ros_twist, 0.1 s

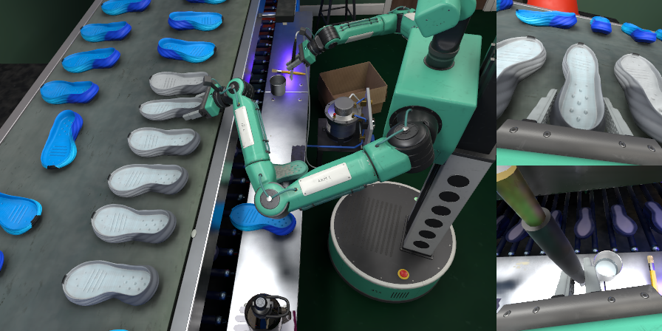R 602 -284 902, 73 29 -61, 39 -92 2, 15. L 787 229 1064, 89 21 -41, 23 -97 1, 71. Base. Camera 151 981 1920, 32 -53 -78, -92 -38 -11

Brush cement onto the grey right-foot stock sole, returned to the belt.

right_twist: {linear: {x: 0.000, y: 0.000, z: 0.000}, angular: {x: 0.00, y: 0.00, z: 0.00}}
right_gripper: {position: 0.000}
left_twist: {linear: {x: 0.013, y: 0.003, z: -0.031}, angular: {x: 0.00, y: 0.00, z: 0.00}}
left_gripper: {position: 0.109}
cmd_vel: {linear: {x: 0.000, y: 0.000}, angular: {z: 0.00}}
